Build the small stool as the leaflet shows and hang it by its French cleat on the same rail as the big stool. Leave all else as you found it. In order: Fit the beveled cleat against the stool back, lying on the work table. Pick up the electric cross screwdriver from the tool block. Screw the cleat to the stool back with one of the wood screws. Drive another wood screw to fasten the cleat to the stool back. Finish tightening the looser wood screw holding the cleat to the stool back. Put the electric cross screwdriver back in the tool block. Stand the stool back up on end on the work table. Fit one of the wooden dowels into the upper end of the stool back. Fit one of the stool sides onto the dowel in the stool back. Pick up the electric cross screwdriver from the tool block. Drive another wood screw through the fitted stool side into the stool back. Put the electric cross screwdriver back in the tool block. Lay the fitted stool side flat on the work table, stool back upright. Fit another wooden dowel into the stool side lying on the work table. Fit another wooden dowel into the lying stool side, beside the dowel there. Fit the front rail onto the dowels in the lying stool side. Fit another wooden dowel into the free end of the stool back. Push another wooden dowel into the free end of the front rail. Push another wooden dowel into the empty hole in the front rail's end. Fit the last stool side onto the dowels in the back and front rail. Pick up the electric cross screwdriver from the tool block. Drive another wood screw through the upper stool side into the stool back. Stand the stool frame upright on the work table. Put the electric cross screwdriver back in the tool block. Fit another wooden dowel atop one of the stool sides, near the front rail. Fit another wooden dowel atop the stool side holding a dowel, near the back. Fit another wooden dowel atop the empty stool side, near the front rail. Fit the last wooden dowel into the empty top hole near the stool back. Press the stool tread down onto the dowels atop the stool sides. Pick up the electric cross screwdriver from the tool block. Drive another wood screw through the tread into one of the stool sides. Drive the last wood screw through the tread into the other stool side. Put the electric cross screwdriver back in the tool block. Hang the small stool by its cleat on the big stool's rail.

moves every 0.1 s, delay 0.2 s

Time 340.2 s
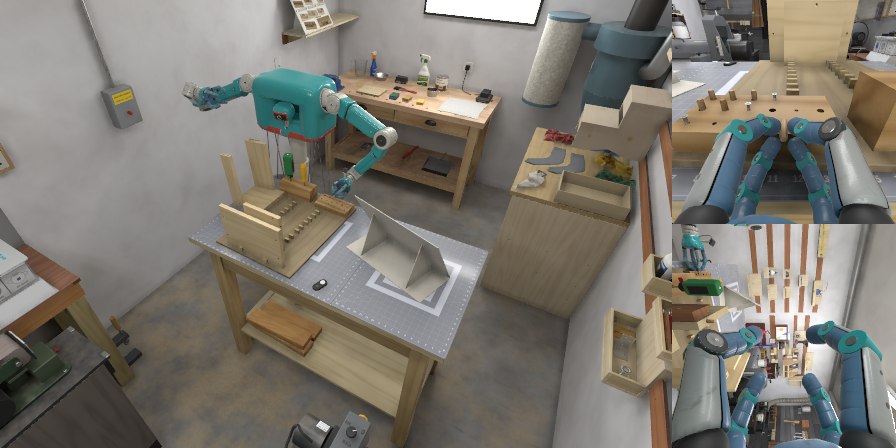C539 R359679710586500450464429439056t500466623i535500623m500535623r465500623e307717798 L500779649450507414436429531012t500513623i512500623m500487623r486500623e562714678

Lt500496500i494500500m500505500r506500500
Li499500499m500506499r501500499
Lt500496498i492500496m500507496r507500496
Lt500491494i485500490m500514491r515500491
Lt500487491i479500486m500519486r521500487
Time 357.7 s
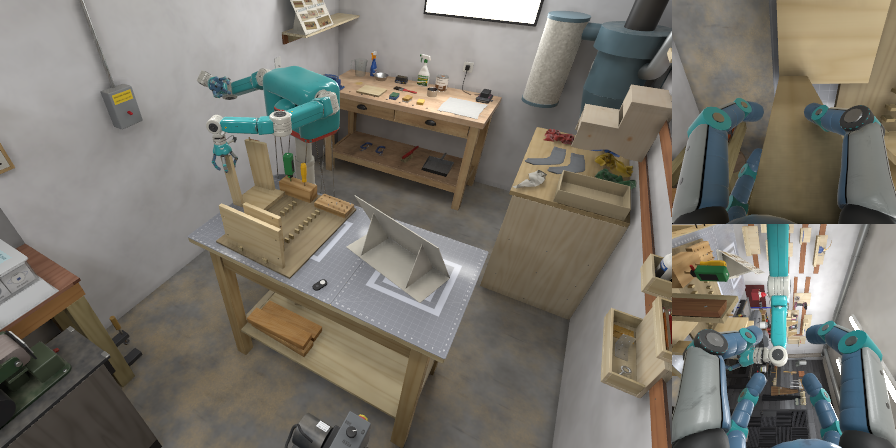C539 R355678743567500426447429453056t500466623i535500623m500535623r465500623e333717842 L370737645505600495597496523053t500533623i533500623m500466623r466500623e439683649

hold
hold
hold
hold
hold
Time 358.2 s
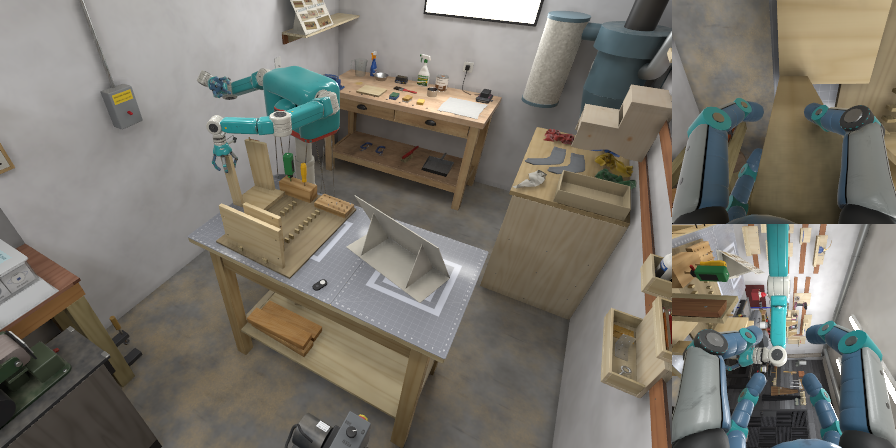C539 R355678743567500426447429453056t500466623i535500623m500535623r465500623e333717842 L370737645505600496597496523053t500533623i533500623m500466623r466500623e439683649

hold
hold
hold
hold
hold
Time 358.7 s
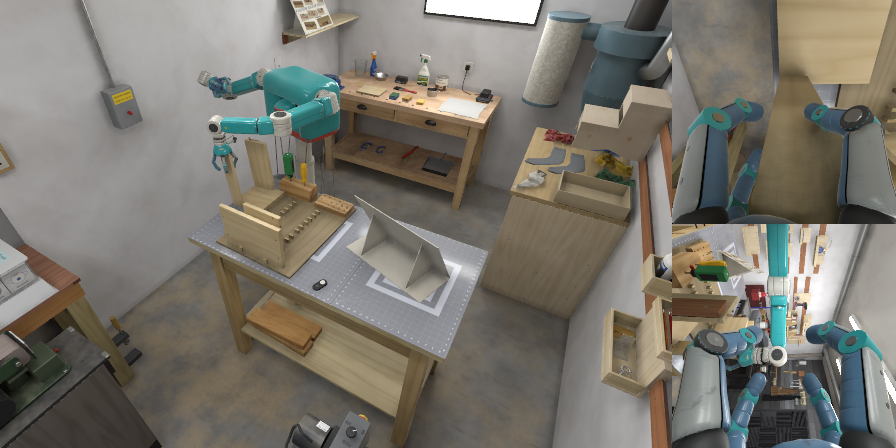C539 R355678743567500426447429453056t500466623i535500623m500535623r465500623e333717842 L370737645505600496597496523053t500533623i533500623m500466623r466500623e439683649

hold
hold
L504518498
L503510499
L502496499
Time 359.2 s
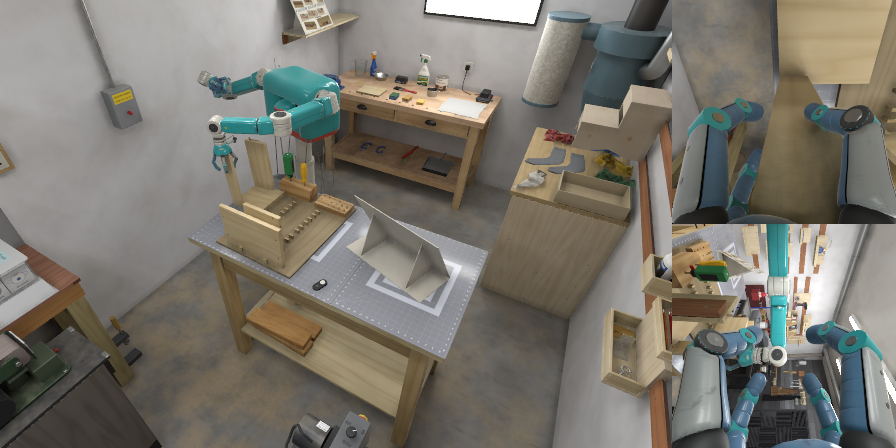C539 R355678743567500426447429453056t500466623i535500623m500535623r465500623e333717842 L370737645505600496597496523053t500533623i533500623m500466623r466500623e439683649

L501480500i498500500m500502500r501500500
L500464501i499500500m500501500
L503456501
L513459496t500496499i494500498m500506498r506500498e512478493
L525464488t500497500i498500500m500503500r503500500e524480484
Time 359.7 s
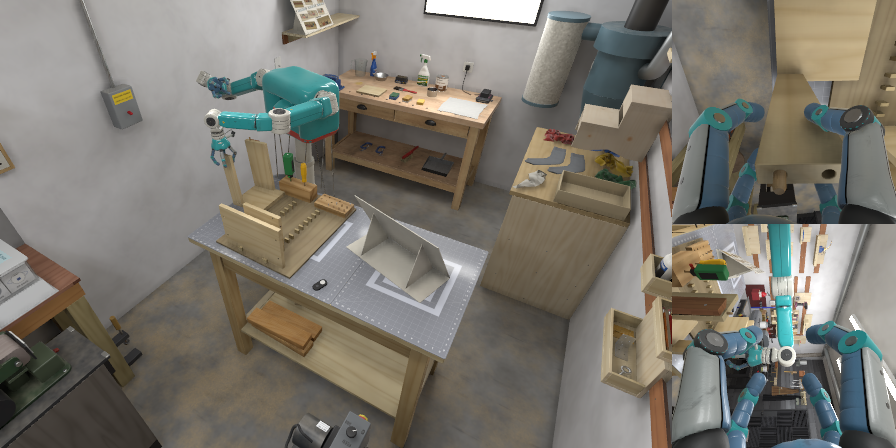C539 R355679742567500426447429453056t500466623i535500623m500535623r465500623e332716842 L370727645507600496597494523052t500533623i532500623m500467623r467500623e439679649

L538469480500500501500i496500499m500504499r504500499e536484476
L546473477t500494499i491500498m500509498r509500498e544488474
L549477478t500499500i498500500m500502500r501500500e547490477
L550483480501500500500t500495499i494500499m500507499r506500499
L550492483t500500501i500500501m500500501r500500501
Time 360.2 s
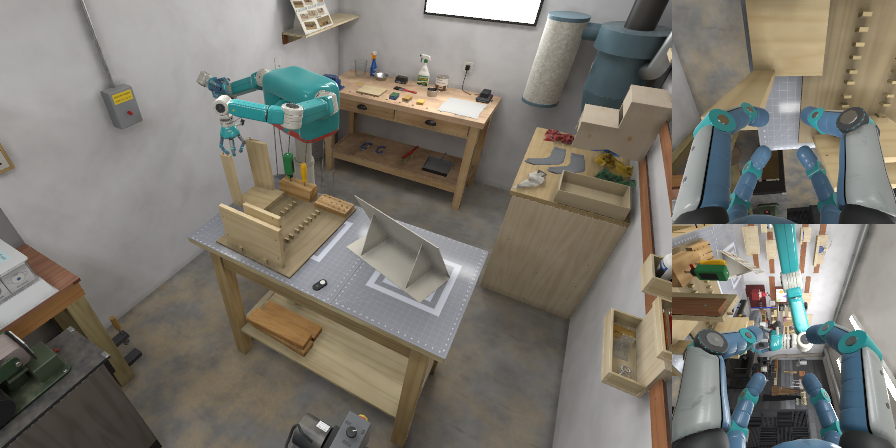C539 R355679742567500426447429453056t500466623i535500623m500535623r465500623e333717842 L388710636506600496597496523039t500528622i525500621m500475621r475500621e453669640

L550499486501500501500t500495499i494500499m500506499r507500499
L551509491t500500501i500500501m500500501r499500501
L552517494t500495498i494500498m500506498r506500498
L552524497501500500500t500500501i500500501m500500501r500500501
L552527498t500495499i494500498m500506498r506500498
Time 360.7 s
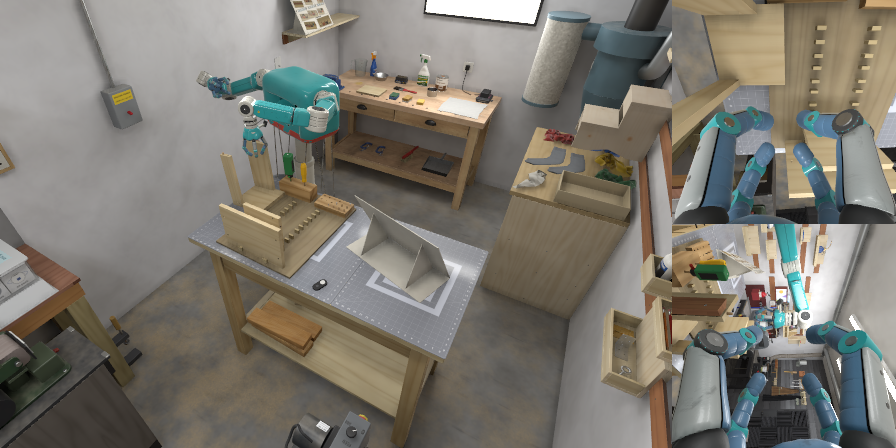C539 R355679742567500426447429453056t500466623i535500623m500535623r465500623e332717842 L415710629504600497597497523033t500525622i522500622m500478622r478500622e481669631

L552529499501500501500t500501501i501500501m500499501r499500501
L552529499t500496498i494500498m500506498r506500498
L552529499t500500501i501500501m500499501r499500501
L552529499t500496499i495500499m500505499r505500499
L551529499501500501500t500502501i503500502m500497502r497500502
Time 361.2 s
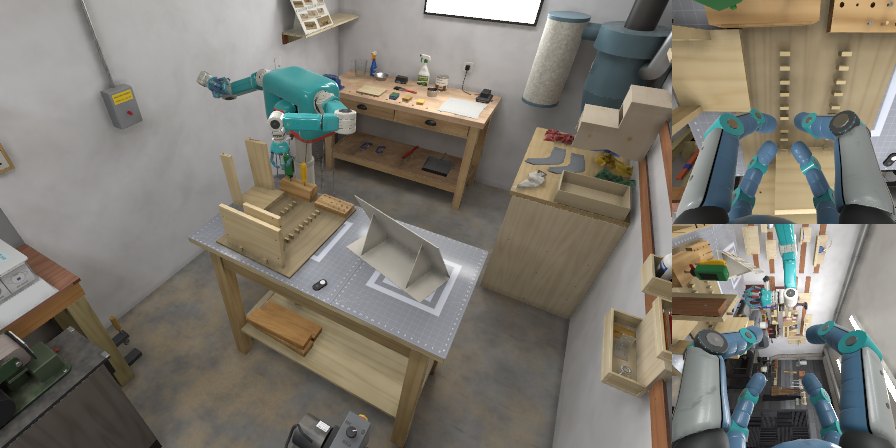C539 R355679742567500426447429453056t500466623i535500623m500535623r465500623e332717842 L443726628503600498597498523024t500521621i517500621m500483621r482500621e511672633

L552529499t500497499i496500499m500504499r504500499
L552530499t500500501i503500502m500497502r498500502
L552529499t500499500i498500500m500502500r502500500
L552529499500500501500t500500502i502500502m500498502r499500502
L552529499t500499500i498500499m500502499r502500499
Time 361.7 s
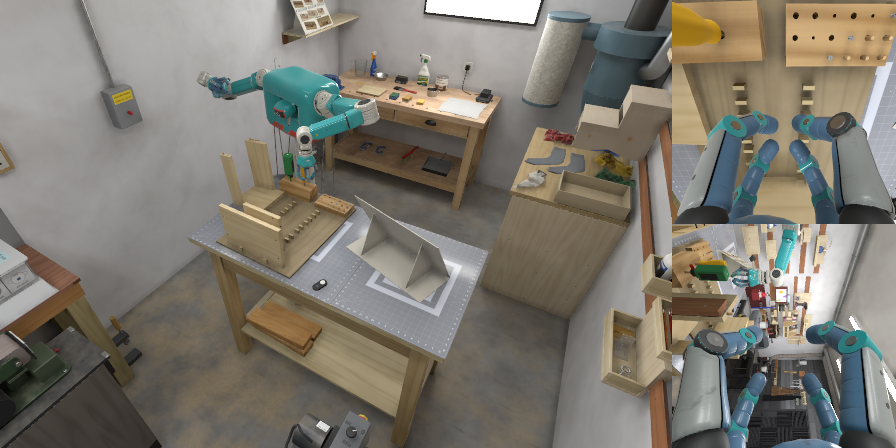C539 R355679742567500426447429453056t500466623i535500623m500535623r465500623e332717842 L471742627502600499597498523023t500519622i517500622m500483622r483500622e534666645

L552529498t500494497i491500496m500509496r508500496
L551529498t500498499i498500499m500502499r502500499
L546526498501500501500t500495498i493500497m500507497r507500497
L539521499t500492497i489500495m500511495r511500495
L528514499t500490496i486500493m500514493r514500493
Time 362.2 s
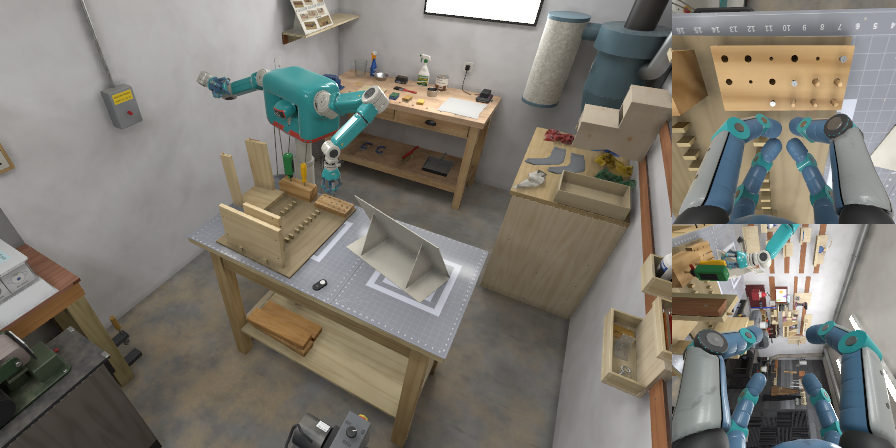C539 R355679742567500426447429453056t500466623i535500623m500535623r465500623e332717842 L498759627501600499597499523015t500516621i512500621m500488621r487500620e544658656

L517509500t500504502i505500503m500495503r495500503
L508504500t500507504i511500505m500490504r490500505
Lm500491504
Li506500502
hold
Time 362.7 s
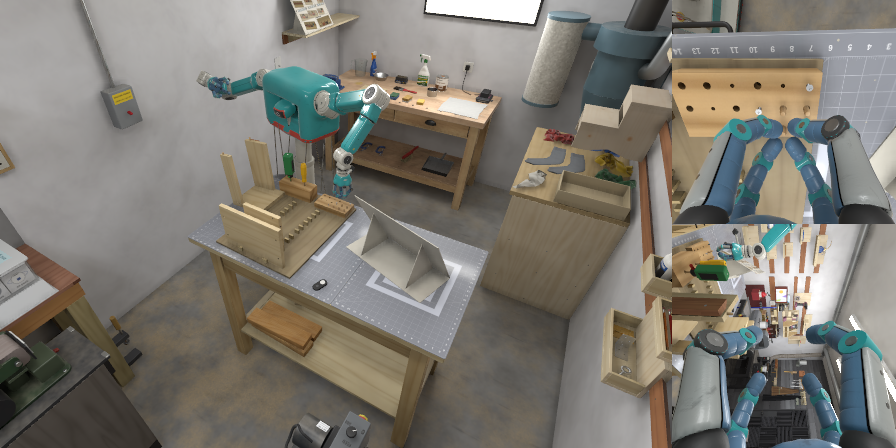C539 R355679742567500426447429453056t500466623i535500623m500535623r465500623e332717842 L509765627500600500597500523015t500515622i513500622m500487621r487500621e545656658

L500500501
L500505501
L500513501
L499520500499499500500
L500524500
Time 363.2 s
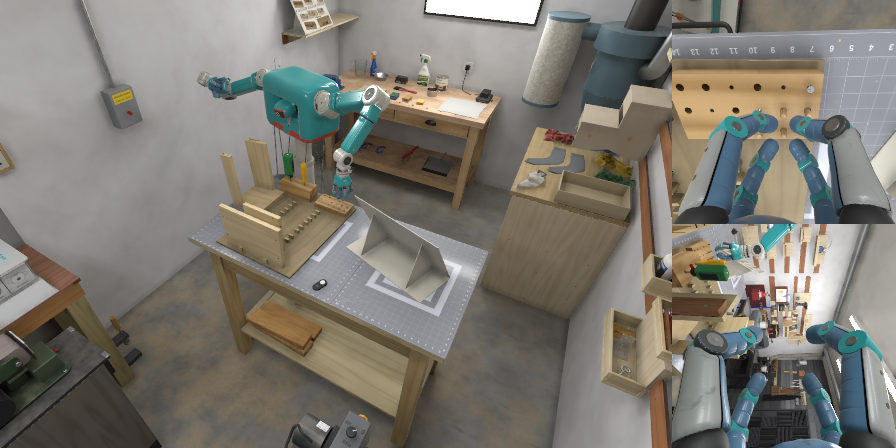C539 R355679742567500426447429453056t500466623i535500623m500535623r465500623e332717842 L509767627500600500597500523019t500516623i517500623m500483623r484500623e545657657

L500520501
L500514501
L500506500500500500500
hold
hold
